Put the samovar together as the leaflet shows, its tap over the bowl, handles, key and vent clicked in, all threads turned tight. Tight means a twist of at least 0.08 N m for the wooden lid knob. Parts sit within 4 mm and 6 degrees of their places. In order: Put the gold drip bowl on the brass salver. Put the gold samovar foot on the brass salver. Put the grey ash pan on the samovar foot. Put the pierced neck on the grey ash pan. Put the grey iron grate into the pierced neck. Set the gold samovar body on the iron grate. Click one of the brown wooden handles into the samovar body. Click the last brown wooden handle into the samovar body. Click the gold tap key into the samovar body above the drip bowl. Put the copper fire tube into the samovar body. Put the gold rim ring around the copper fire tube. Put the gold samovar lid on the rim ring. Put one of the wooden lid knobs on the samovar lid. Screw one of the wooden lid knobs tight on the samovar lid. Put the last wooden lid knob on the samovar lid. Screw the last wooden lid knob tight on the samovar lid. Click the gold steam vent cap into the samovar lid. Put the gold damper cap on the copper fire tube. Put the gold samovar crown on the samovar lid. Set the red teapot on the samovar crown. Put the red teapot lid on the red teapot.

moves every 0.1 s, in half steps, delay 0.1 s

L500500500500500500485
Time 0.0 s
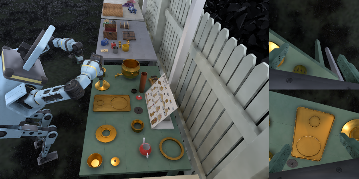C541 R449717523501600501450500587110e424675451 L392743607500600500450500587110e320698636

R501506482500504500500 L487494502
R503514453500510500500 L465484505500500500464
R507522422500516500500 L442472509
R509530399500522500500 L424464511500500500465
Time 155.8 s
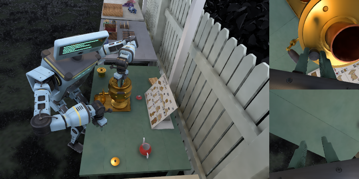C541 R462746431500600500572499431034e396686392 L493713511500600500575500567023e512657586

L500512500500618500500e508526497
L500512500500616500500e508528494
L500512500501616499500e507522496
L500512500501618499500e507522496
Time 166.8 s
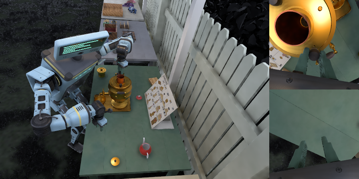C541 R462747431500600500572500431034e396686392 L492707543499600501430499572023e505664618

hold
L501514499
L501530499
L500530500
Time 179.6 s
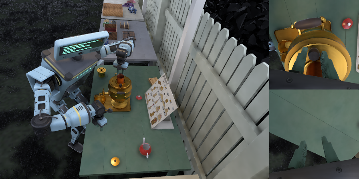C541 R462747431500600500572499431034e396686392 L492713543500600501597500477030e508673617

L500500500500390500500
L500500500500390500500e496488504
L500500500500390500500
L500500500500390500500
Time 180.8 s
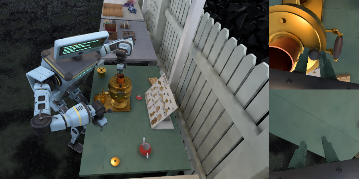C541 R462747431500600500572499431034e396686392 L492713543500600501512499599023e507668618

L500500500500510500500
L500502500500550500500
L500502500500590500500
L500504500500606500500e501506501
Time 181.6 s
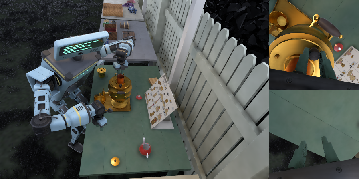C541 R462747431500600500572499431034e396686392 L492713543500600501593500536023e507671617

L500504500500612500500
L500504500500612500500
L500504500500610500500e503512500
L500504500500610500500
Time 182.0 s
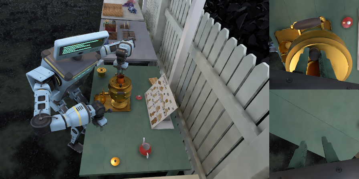C541 R462747431500600500572499431034e396686392 L491713543500600500589500454023e508674617

L501504501500610500500
L501504501500610500500e500506500
L501504501500610500500
L500504500500610500500
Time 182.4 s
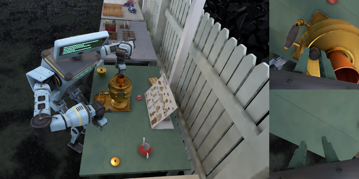C541 R462746431500600500572499431034e396686392 L491713543500600500526500403023e509676616

L500504500500610500500
L500504500500610500500e503510497
L500504500500610500500
L501504501500610500500
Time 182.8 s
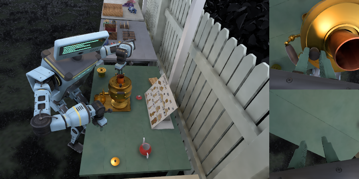C541 R462747431500600500572499431034e396686392 L491713543500600500454500411023e509678616

L501504501500606500500e501510496
L500504500500588500500
L500504500500564500500
L500504500500540500500
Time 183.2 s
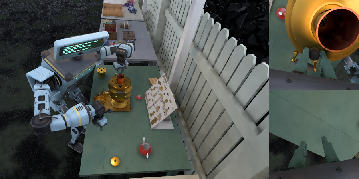C541 R462747431500600500572500431034e396686392 L491713543500600500406500467023e510680615

L500504500500520500500
L500504500500508500500
hold
hold
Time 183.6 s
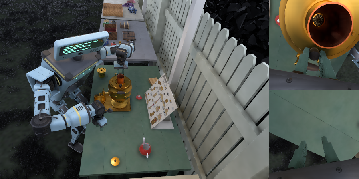C541 R462747431500600500572500431034e396686392 L491713543499600500401499486023e510681615

L500500500
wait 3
L500500500500500500510
L500500500500500500507
L500500500500494500500
L500500500500458500500
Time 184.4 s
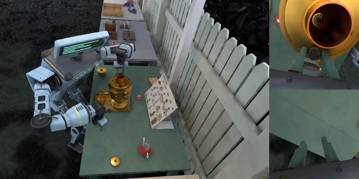C541 R462747431500600500572499431034e396686392 L491713543499600500401499486030e510681615

L500498500500416500500
L500498500500394500500e497486503
L500500500500390500500
L500500500500390500500
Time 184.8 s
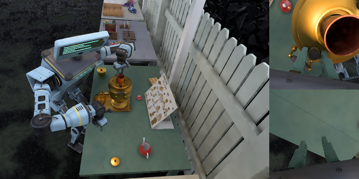C541 R462747431500600500572499431034e396686392 L491713543500600500422500438030e510679615

L500500500500390500500e496488502
L500500500500390500500
L500500500500390500500
L500500500500390500500e497490503
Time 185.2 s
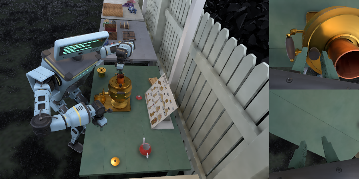C541 R462747431500600500572499431034e396686392 L491713543500600500494500400030e509677616

L500500500500390500500
L500500500500390500500e496486507
L500500500500390500500
L500500500500390500500
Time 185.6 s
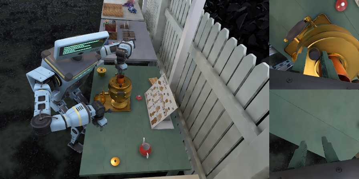C541 R462747431500600500572499431034e396686392 L491713543500600500570500429030e508675617

L500500500499392501500
L500500500499390501500e494486503
L500500500500390500500
L500500500500390500500
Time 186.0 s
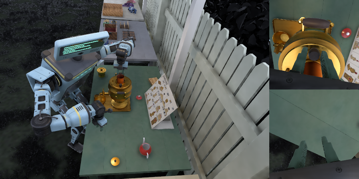C541 R462746431500600500572499431034e396686392 L491713543500600500600500505030e508673617

L500500500500390500500
L500500500500390500500e496486502
L500500500500390500500
L500500500499390501500
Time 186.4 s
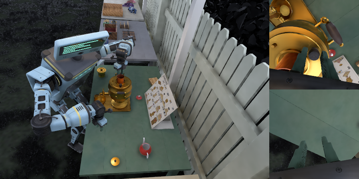C541 R462747431500600500572500431034e396686392 L492713543500600501563499577030e507670618

L500500500499392501500e494490503
L500500500500410500500
L499500499500432500500
L499500499500456500500
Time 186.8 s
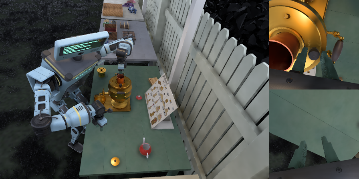C541 R462747431500600500572500431034e396686392 L492713543500600500491500600030e506668618

L500500500500478500470
L500500500500490500500
hold
hold
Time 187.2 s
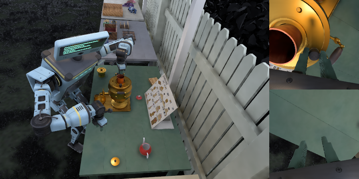C541 R462747431500600500572499431034e396686392 L491713543500600500469500595023e506668618

L500500500500506500500
L500502500500542500500
L500506500500584500500e501506501
L500508500500606500500
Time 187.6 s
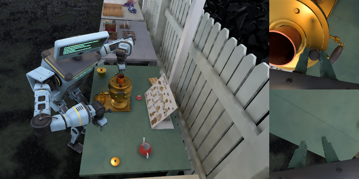C541 R462747431500600500572499431034e396686392 L491713543500600500481500598023e506669618

L500512500500610500500
L500512500501610501500
L500512500501610501500e504512498
L500512500500610500500e501508499
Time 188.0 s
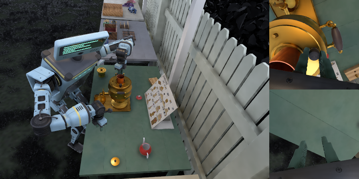C541 R462747431500600500572499431034e396686392 L491713543500600500558500581023e507671618

L500512500500612500500e501508499
L500512500501612501500
L500512500501610501500
L500512500500610500500
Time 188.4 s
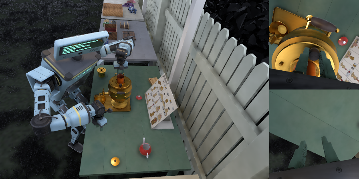C541 R462747431500600500572499431034e396686392 L491713543500600500599500511023e508672617

L500512500500612500500
L500512500500610500500e501510496
L500512500501610501500e501506499
L500512500501610501500
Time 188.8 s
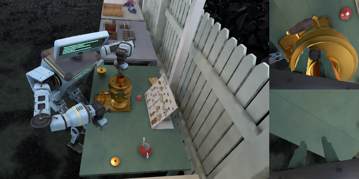C541 R462747431500600500572499431034e396686392 L492713543500600500575500434023e508675617

L500512500500610500500
L500512500500612500500
L500512500500612500500e503514497
L500512500500612500500e501510499
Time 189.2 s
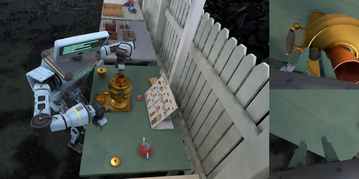C541 R462747431500600500572499431034e396686392 L492713543500600500502500400023e509677616

L500512500500608500500e501510499
L500512500501592501500
L500512500501570501500
L499512501500546500500
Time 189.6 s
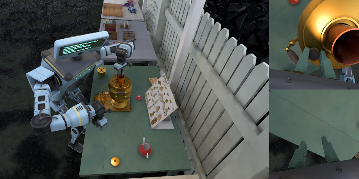C541 R462747431500600500572500431034e396686392 L492713543500600500436500423023e509679615

L499512501500524500500
L501512501501512501500
hold
hold
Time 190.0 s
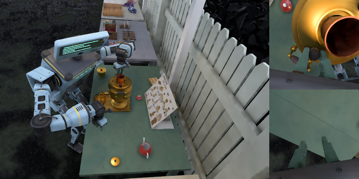C541 R462747431500600500572499431034e396686392 L492713543500600500416500445023e510680615

L500512500500500500500
hold
L500512500500502500500
L501512501501514501500
L500512503501530501500
L500512503500544500500
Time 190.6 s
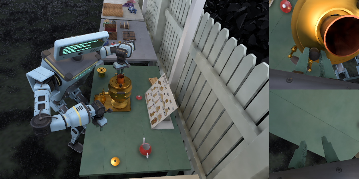C541 R462747431500600500572499431034e396686392 L492713543500600500414500449023e510680615

L501512501500554500500e499504501
L501512501501544501500
L500510500501526501500
hold
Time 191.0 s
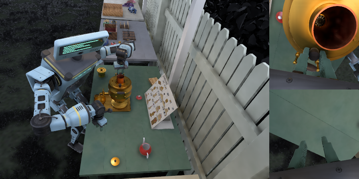C541 R462746431501600500572499431034e396685392 L492713543500600500402500479023e510680615

hold
L499504501500500500500
L499498501500494500500
L499498501500492500500
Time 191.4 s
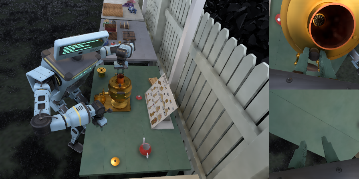C541 R462747431500600500572499431034e396686392 L492713543500600500401500483023e510680615

L499496501500494500500
L500498500500496500500
hold
hold
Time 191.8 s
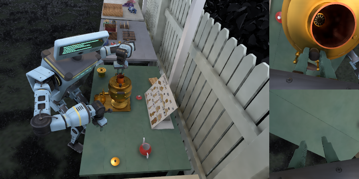C541 R462747431500600500572499431034e396685392 L491713543499600501402500479023e510680615

L500498500
L500498500500500500510
L500498500500500500507
hold
hold
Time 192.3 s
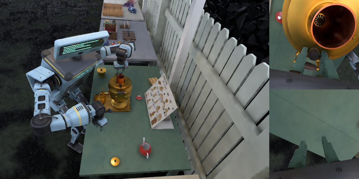C541 R462747431500600500572499431034e396685392 L491713543499600501402499478030e510680615

L500496500500498500500
L503470503500492500500
L514446508501482501500
L548462528504464501500
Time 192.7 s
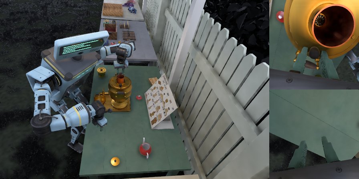C541 R462747431500600500572500431034e396686392 L492710543499600501403499476030e510679615

L578494546506448503500
L569512543506432503500
Re499500499 L546518530507420504500e484502529
L533520520506416505500
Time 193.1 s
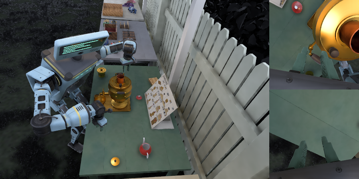C541 R462747431500600500572499431034e396686392 L505706551497600503419499441030e506679621

L535522521506414505500
L549534530503414506500
L566546537502416507500
L576554544502416507500
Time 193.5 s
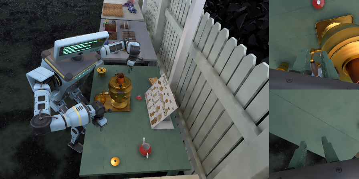C541 R462746431500600500572499431034e396685392 L512710555490599504463500407030e503681627

L579556544500416506500
L582556544499414507500e480510528
L584556545496414507503
L586554545496416504500
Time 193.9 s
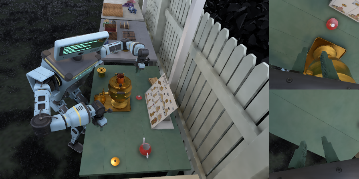C541 R462747431500600500572499431034e396686392 L531724565484599495535501407030e499685633

L585556544496416504500
L586556542494416503500
L589556542493414502500
L589554542492414500500
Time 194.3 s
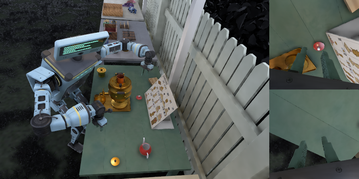C541 R462747431500600500572499431034e396686392 L547735574486598483580501441033e497688635

L591554544492416500500e507506493
L592556545493416499500
L592554545493416496500
L589554545493416496500
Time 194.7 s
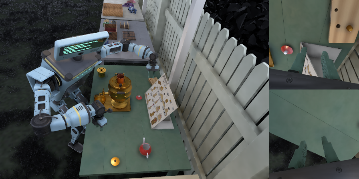C541 R462747431500600500572499431034e396686392 L569749586502596473600501510033e498690634

L583550543493422496500
L568540533494438495500
L547528522497456494500
L526512510498478496500
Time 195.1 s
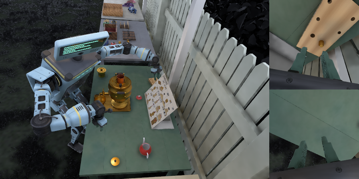C541 R462747431500600500572499431034e396686392 L586759595519595474578501562033e502694628

hold
hold
L501500499
hold
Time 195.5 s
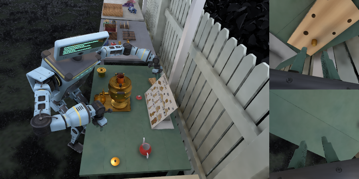C541 R462747431500600500572499431034e396686392 L590761597523594476572500569033e503695627

hold
L505520491
L511540485
L514550485
L510546490
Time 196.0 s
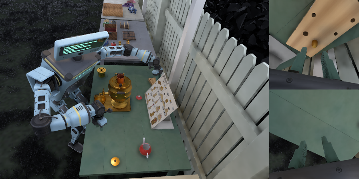C541 R462747431500600500572499431034e396686392 L591765595523594476572500569033e504697624

L504536496
L501526499
L500514500
hold
